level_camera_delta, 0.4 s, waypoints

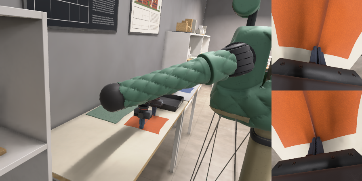R 190 605 1483, 0 100 0, -91 0 41, 2. L 89 605 1247, 0 100 0, 91 0 -41, 2. Base. Camera 618, 2 28 96, 100 -8 0

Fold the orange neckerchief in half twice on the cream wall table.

R500500500500500500501 L500499500500500500501 B500500500
